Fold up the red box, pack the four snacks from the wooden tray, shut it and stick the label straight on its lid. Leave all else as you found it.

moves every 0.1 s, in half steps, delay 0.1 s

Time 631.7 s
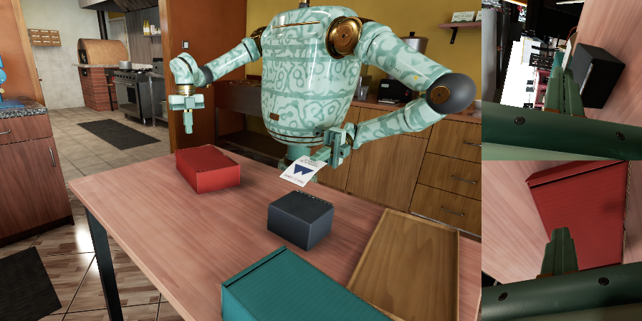C521 R452570479504600492588500547000e455528555 L544572423427513433510599509000e616525407

L401504575498512501500e433580529
L401504575498512501500e429576534
L402504573498512501500e425570538
L402506573498512501500e419562541
L403504575500512503500e416554543
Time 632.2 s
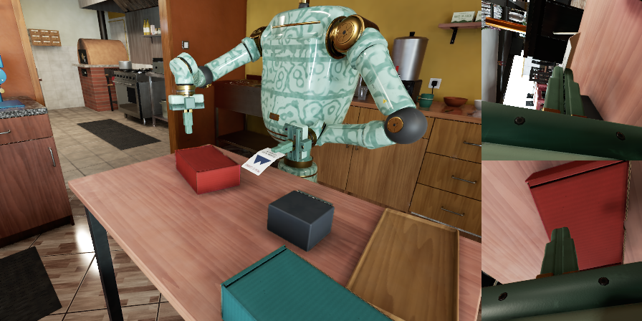C521 R452570479504600492588500547000e455528555 L518573441421512439509599507000e599545416

L402504576500512503500e414546547
L402504576498512501500e413540549
L402506573498512501500e411532550
L403506575498512501500e412524551
L405506574498512501500e415514552
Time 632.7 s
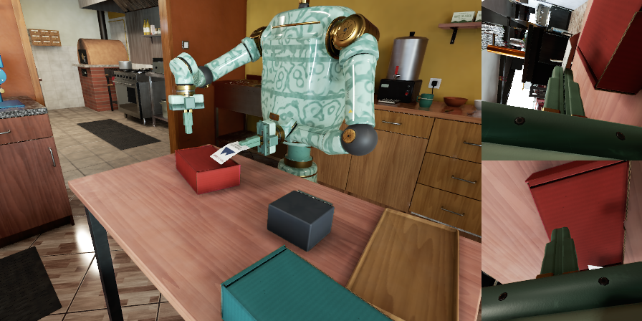C521 R452570479504600492588500547000e455528555 L493574460416509447508600505000e576557428

L417504563500510500500e427508547
L437502549500508500500e443504535
L464502528e467500520
hold
hold
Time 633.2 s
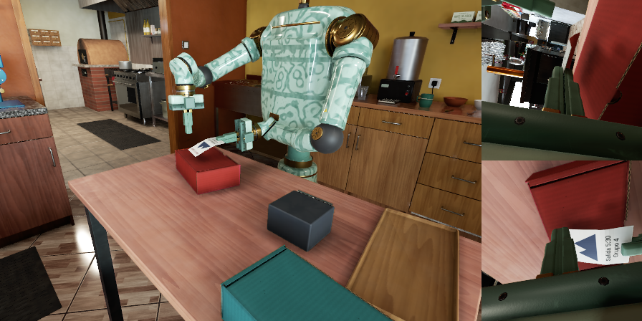C521 R452570479504600492588500547000e455528555 L474574474412508452508600504000e560560439

hold
hold
R520522465505498503513 L500528497
R536548432511498507500 L500550494500498500500
R539572429512498505500 L502548493
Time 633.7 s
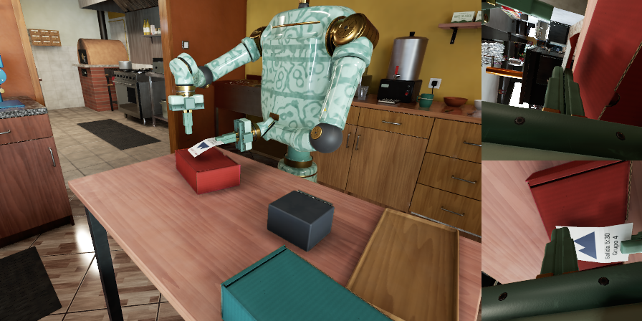C521 R453572477504600493588500547000e456528552 L474576474412509453508600504000e560559439

R528580450508500503500 L503528497
R516564476503500503500 L501512502
R506536492
R502522499 L499500498
R502518499
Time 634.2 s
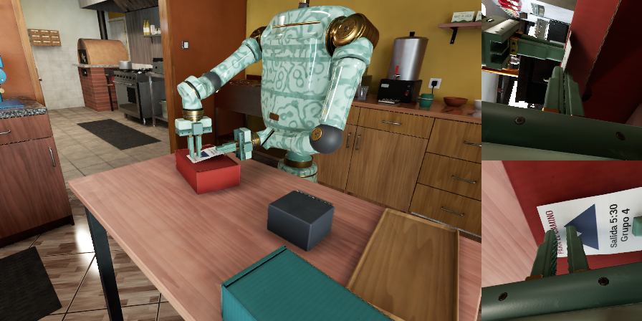C521 R459587466501600500588500548013e465532538 L474584473413509452508600504000e561561441

R500512500 L497500500
L497500500500500500510
hold
L499500498501500502500
hold
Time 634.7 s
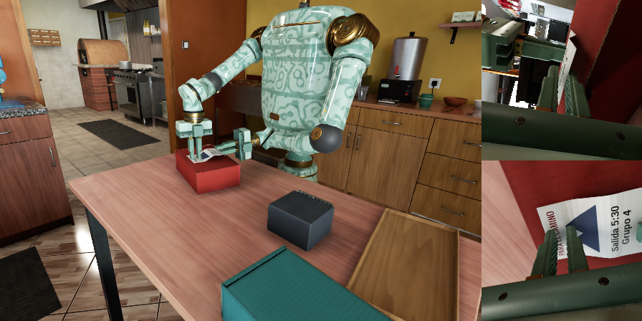C521 R459589466500600499588501548013e466533538 L474584473413509452508600504010e561560441

L500500500
L514498507
L530496516
L548492528500500503500e525510510
R500508500 L561488537498502507500e529512515
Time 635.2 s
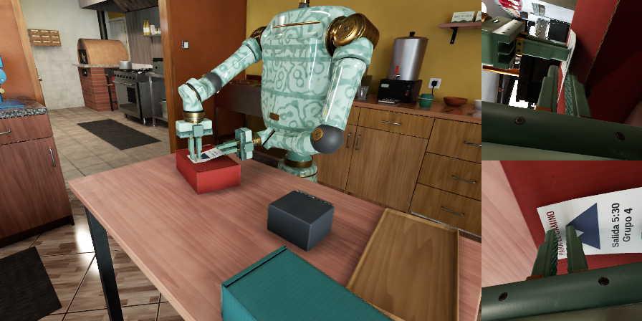C521 R459589466500600499588500548013e466533538 L476584474413508452507600504010e562561442

R500496500 L539492524
R504486502
R522480513
R542484525
R545498525
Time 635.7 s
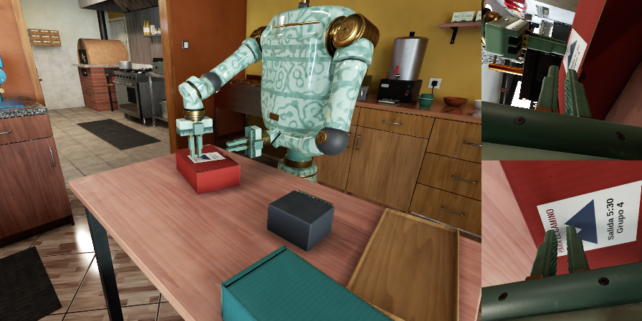C521 R461587466500600499588500548013e465533539 L484582479412505452505600503010e566563444

R533510517
R515520508
R505526503
R501518502
R503508500
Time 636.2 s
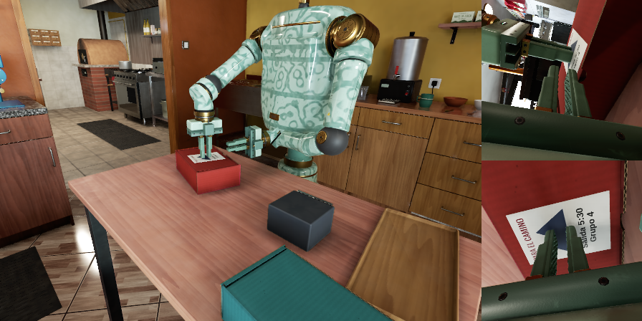C521 R467589470500600499588500548013e465536543 L484582479412505452504600503010e566563444

R501496502
R505482503
R523478512
R544482523e497508515
R544498523
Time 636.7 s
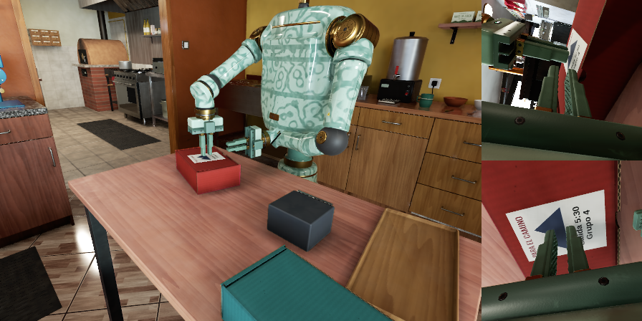C521 R469586471500600499588500548013e464535544 L484582479412505452505600503010e566563444

R530510516
R515522508
R508528503
R503520500
hold
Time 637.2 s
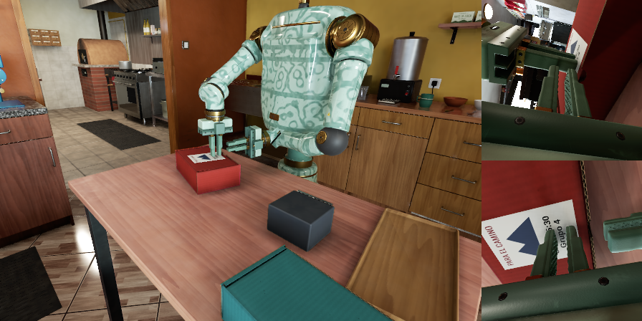C521 R476589475500600499588500548013e465539547 L484582479412505452504600503010e566563444

hold
hold
hold
R500494500 L515492474500500497500
R500478500 L528486444502500493500
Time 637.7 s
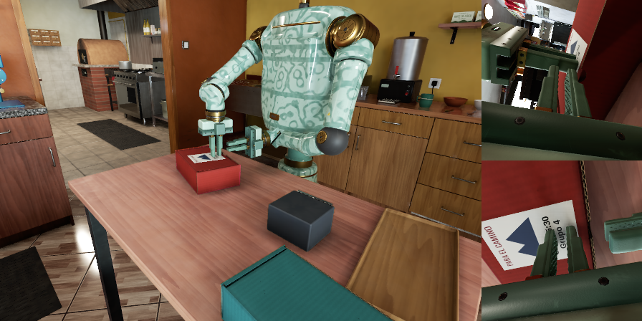C521 R476589475500600499588500548013e466539547 L484582479412505452505600503010e566563444

R500456500 L542478417505500490500
R498442504 L551474403507500489500e553454405
R477440525 L555470395507498489500e557440401
R454446547500500500540 L554470394507498489500e563430404
R438460563500500500540 L554472394507498486500e568420410
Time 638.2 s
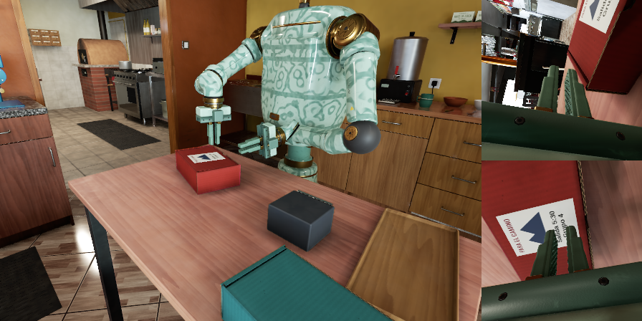C521 R473577478500600499588500548016e460533548 L496576456413516453514599508010e578554423

R432470571500500500540 L553472396505498488540e567412419
R430476575502500499527 L547476410505498490540e559416436
R430478575 L536482432505500493540e548428454
R429478574 L520488462502500496530
R431478573501500502500
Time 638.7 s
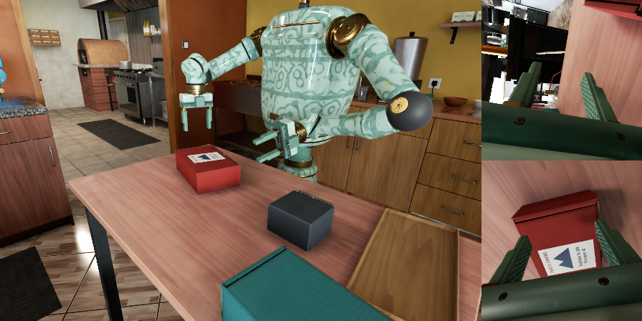C521 R456570496501600499588500548080e452527567 L508570433415526454523597512050e594532404

R441480564e494486558
R455484549
R475492526
hold
R500500500
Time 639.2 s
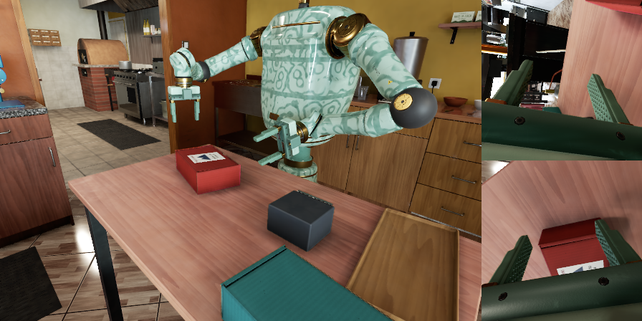C521 R444566509500600499588500548080e450524580 L508570433415526454523597512070e595531403

hold
hold
hold
hold
hold
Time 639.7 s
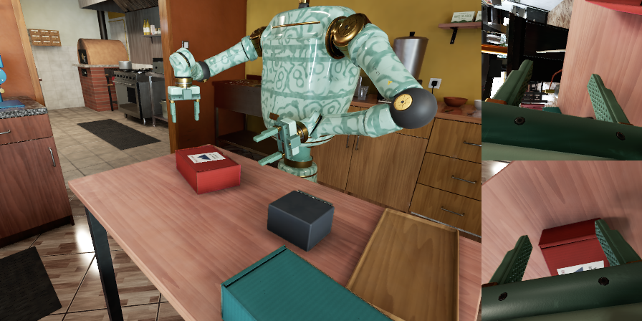C521 R444566509500600500588500548080e450524580 L508570433415526454523597512070e595531403

hold
hold
hold
hold
hold
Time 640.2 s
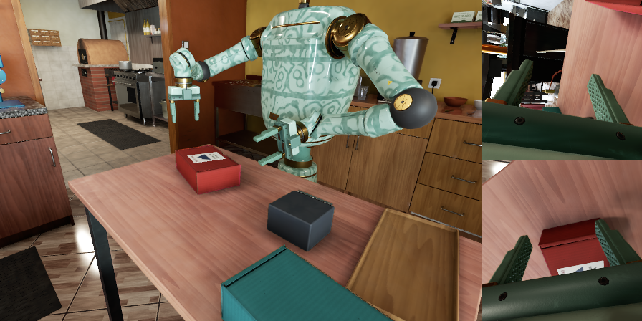C521 R444566508500600500588500548080e450524580 L508570433415526454523597512070e595531403

done
